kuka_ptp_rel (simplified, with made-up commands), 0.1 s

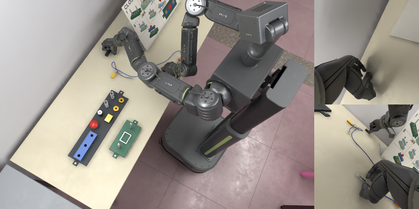R joints 90 -5 -134 117 41 -81 146, 351 27 -2, 0 0 -100, 100 -9 0, 6, tips 14 26 91, 15 53 92, 5 37 62, -8 33 56, -18 33 50. L joints 64 2 -76 37 20 -66 48, 687 125 4, -5 38 -92, -99 -12 0, 19, tips 14 -18 91, 14 -61 92, 5 -37 62, -8 -34 55, -18 -32 50. Torso joints 723. Base. Camera 80 643 1292, 15 -32 -94, -79 -60 8

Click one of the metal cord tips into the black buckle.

R: PTP_REL {A1 -0.01, A2 0.08, A3 0.03, A4 0.01, A5 -0.03, A6 0.00, A7 -0.06}
R: GRIP(6.4)
L: PTP_REL {A1 0.03, A2 -0.15, A3 0.00, A4 -0.24, A5 0.04, A6 -0.01, A7 -0.07}
L: GRIP(19.1)
